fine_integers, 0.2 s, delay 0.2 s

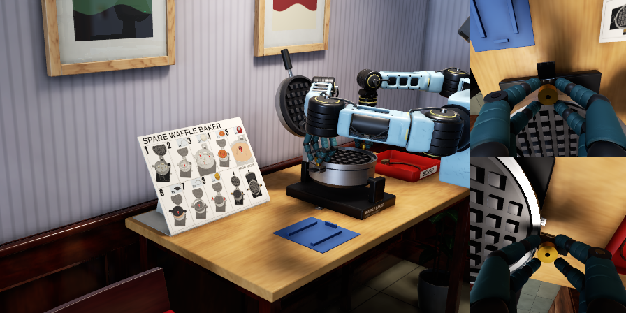R 499 -131 176, 0 0 -100, 30 -95 0, 18, tips 18 -17 131, 19 17 131, -19 17 131, -19 -17 131. L 500 125 177, 0 0 -100, 99 -12 0, 18, tips 19 17 131, 19 -17 131, -19 -18 131, -19 17 131. Base. Camera -495 1502 664, 68 -68 -28, -71 -71 1
49913,-13066,17638,-31034,-4761,-28,1802,1825,-1700,13090,1857,1722,13098,-1857,1694,13087,-1857,-1748,13086,49975,12524,17728,23518,20761,-17,1831,1852,1734,13096,1857,-1717,13110,-1857,-1751,13140,-1857,1713,13122,0,0,0

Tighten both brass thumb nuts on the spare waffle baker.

49931,-13068,17617,-23969,-20271,-17,1835,1820,-1696,13093,1857,1758,13087,-1857,1757,13085,-1857,-1745,13078,49988,12523,17708,9333,30027,-56,1829,1848,1736,13093,1857,-1745,13100,-1857,-1742,13144,-1857,1758,13139,-1,8,1
